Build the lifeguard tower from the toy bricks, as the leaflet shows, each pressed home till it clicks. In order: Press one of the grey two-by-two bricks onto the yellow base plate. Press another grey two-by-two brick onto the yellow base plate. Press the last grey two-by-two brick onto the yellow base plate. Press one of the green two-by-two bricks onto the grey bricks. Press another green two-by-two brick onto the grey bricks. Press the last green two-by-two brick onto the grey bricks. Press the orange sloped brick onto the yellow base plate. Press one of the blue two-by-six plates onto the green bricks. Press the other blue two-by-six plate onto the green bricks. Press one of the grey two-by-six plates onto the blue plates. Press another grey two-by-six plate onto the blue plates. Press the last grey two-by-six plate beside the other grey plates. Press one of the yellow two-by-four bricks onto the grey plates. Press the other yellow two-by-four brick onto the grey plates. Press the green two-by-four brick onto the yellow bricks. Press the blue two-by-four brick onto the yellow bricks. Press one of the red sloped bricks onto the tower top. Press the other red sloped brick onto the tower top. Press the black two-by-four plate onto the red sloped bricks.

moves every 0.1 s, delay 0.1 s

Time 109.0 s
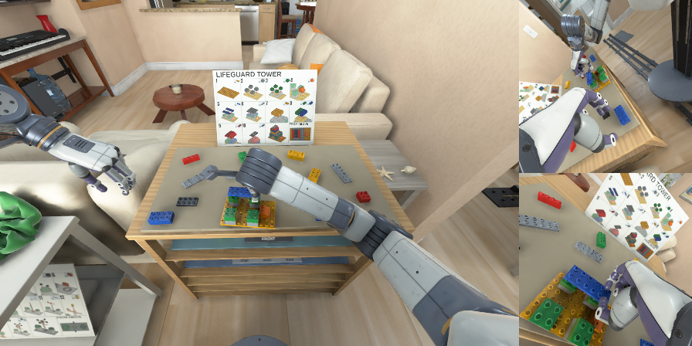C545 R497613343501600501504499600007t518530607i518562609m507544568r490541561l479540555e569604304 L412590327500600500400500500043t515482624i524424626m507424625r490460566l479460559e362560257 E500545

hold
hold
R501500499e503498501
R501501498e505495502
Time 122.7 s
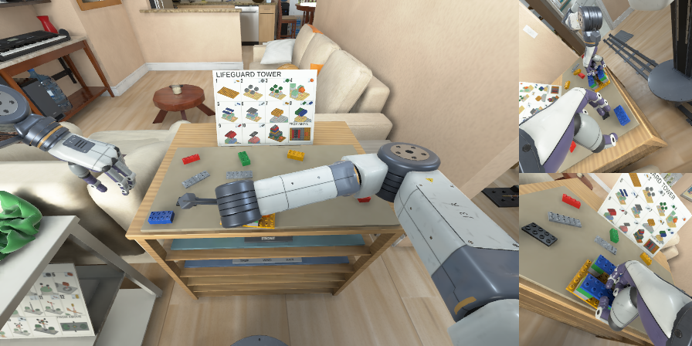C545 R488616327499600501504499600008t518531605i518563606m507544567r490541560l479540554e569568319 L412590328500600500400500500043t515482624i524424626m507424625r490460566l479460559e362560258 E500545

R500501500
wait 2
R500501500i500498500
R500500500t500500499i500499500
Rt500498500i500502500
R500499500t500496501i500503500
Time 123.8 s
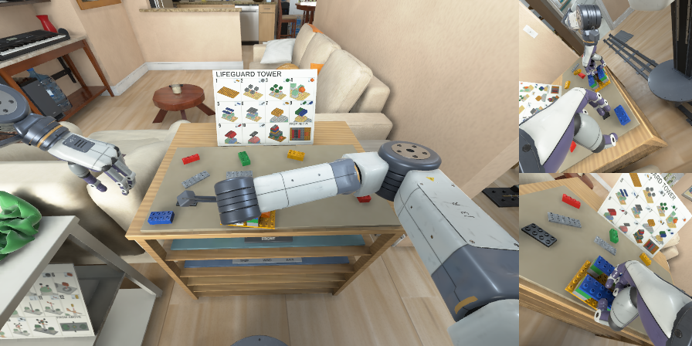C545 R488615327500600500504500600012t518527606i518565608m507544567r490541560l479540555e569567319 L412589327500600500400500500043t515482624i524424626m507424625r490460566l479460559e362560257 E500545

R496489527500498500500m500500505r500499503l501499503e503488501
R495495541500497500500l500500502
R494498553500497500500r500500502
R493500559500497500500r500500502l500500501
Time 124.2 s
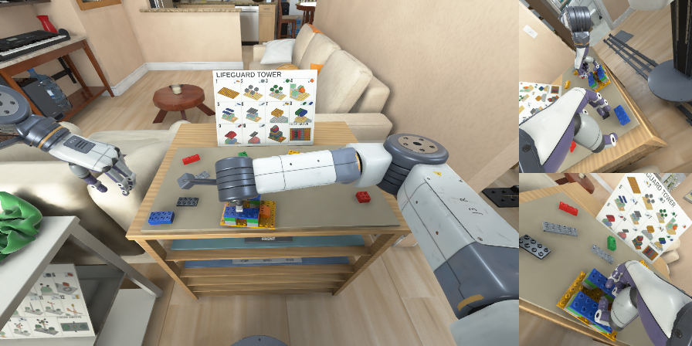C545 R487611337500600500502500600013t517527606i517566608m507544573r490540564l479539558e570563319 L412590327500600500400500500043t515482624i524424626m507424625r490460566l479460559e362560257 E500545

R493505561501496500500e494499501
R493510560501496501500e490502501
R494514555501497501500l500500501e488503501
R495515545501497501500
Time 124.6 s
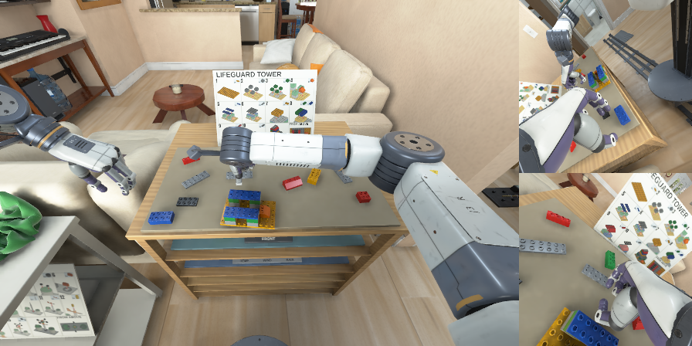C545 R484613361501600499497501600013t517527606i517566608m507544574r490540566l479539559e567562320 L412590327500600500400500500043t515482624i524424626m507424625r490460566l479460559e362560257 E500545

R496512529
R497507514
R499504505
hold
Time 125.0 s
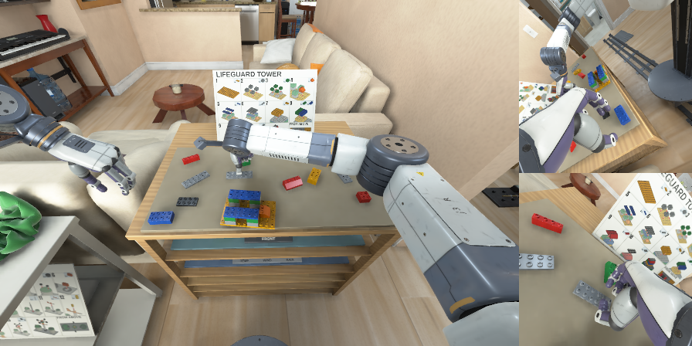C545 R482617375500600499494501600013t517527606i517566608m507544574r490540566l478539560e562564320 L412590327500600500400500500043t515482624i524424626m507424625r490460566l479460559e362560257 E500545

hold
hold
R500505500
R500510500
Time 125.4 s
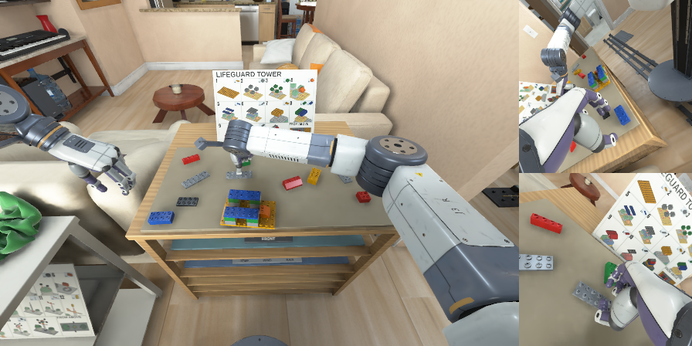C545 R482618375500600500494500600013t517527606i517566608m507544574r490540566l478539560e562565320 L412590327500600500400500500043t515482624i524424626m507424625r490460566l479460559e362560257 E500545

R500515500500500499500
R499516500
R499515500
R500513500
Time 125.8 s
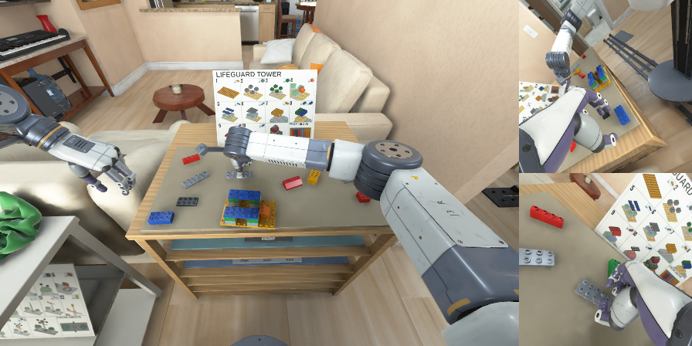C545 R482623375501600500494500600013t517527606i517566608m507544574r490540566l478539560e561567320 L412590327500600500400500500043t515482624i524424626m507424625r490460566l479460559e362560257 E500545

R500509500
R500505500
R500502500
hold
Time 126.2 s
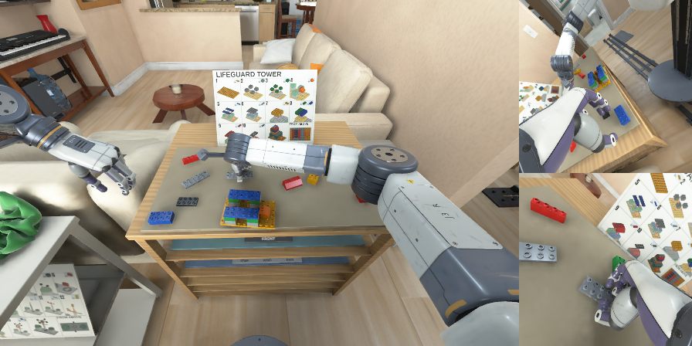C545 R482627375501600500494500600013t517527606i517566608m507544574r490540566l478539560e561570319 L412590327500600500400500500043t515482624i524424626m507424625r490460566l479460559e362560257 E500545

Rt500505500i500495500
hold
R500501500
Rt500501500i500498500
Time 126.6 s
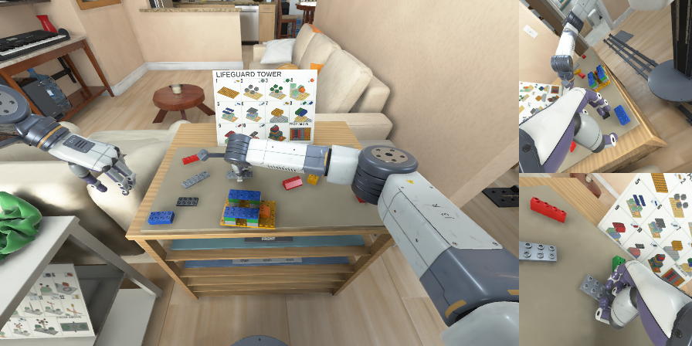C545 R482627375501600500494500600008t517531606i518563608m507544574r490540566l478539560e561570319 L412590327500600500400500500043t515482624i524424626m507424625r490460566l479460559e362560257 E500545

Rt500500499i500498499r500500499l501500499
Ri501497499m500500497r500500497l501500497
Rt501502499i501496499
Rm500500497r500500497
Rm500500497r500501498l500501498
Rt500502499i500496498m500500497r500501498
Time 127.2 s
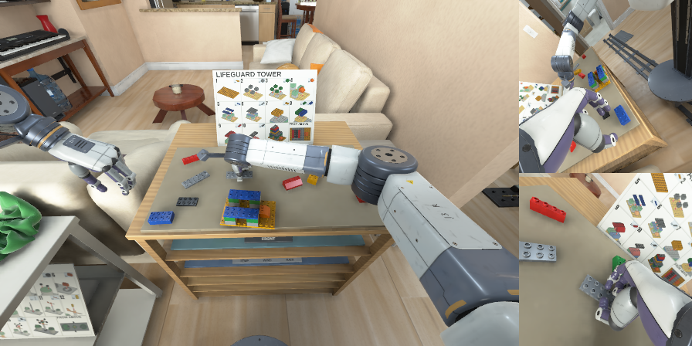C545 R482627375500600500494500600008t518530606i518562608m507544571r490540563l479539557e561570319 L412590327500600500400500500043t515482624i524424626m507424625r490460566l479460559e362560257 E500545

Rr500501498l500501498
hold
Rm500500499
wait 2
R500499500
R500497500500499500500
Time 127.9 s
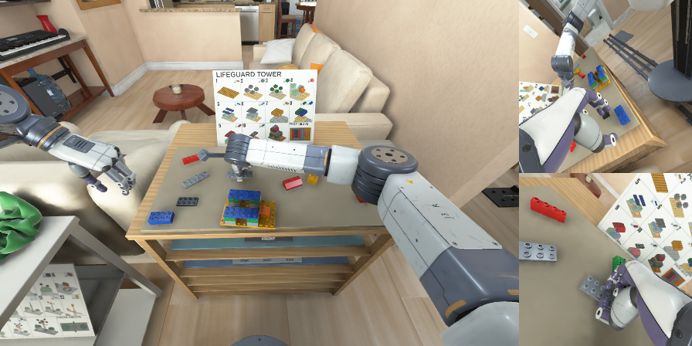C545 R482627375500600500494500600007t517531606i518562608m507544567r490541561l479540555e561570319 L412590327500600500400500500043t515482624i524424626m507424625r490460566l479460559e362560257 E500545

R500494498500498500500
R500489496500495500500
R500476489500488500500e515485501
R499465482500481500500e521479501
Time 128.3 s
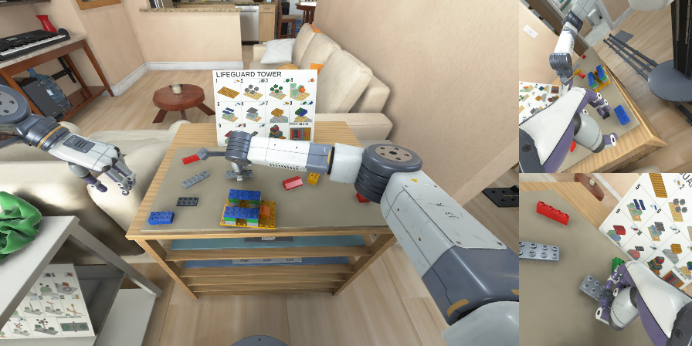C545 R482624374501600500489500599007t517531606i518562608m507544567r490541561l479540555e562569319 L412590327500600500400500500043t515482624i524424626m507424625r490460566l479460559e362560257 E500545

R499463475500474500500e527480499
R499468471499469500500e528485497
R499480470499467500500e528492495
R499491469499466501500e526497494
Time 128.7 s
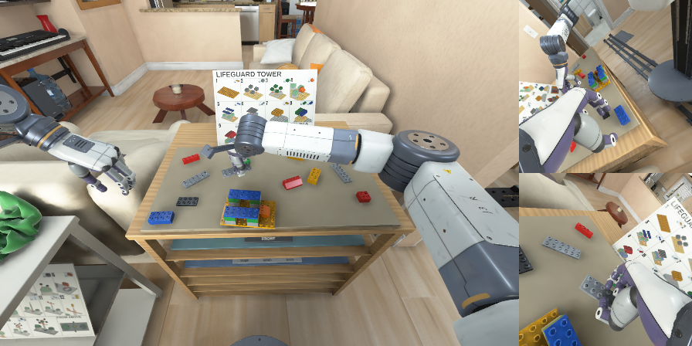C545 R482610363501600500452500588007t517531606i518562608m507544567r490541561l479540555e572561319 L412590327500600500400500500043t515482624i524424626m507424625r490460566l479460559e362560257 E500545

R499499469499466500500
R499500469499466500500
R498501468499466500500
R498501468499467501500
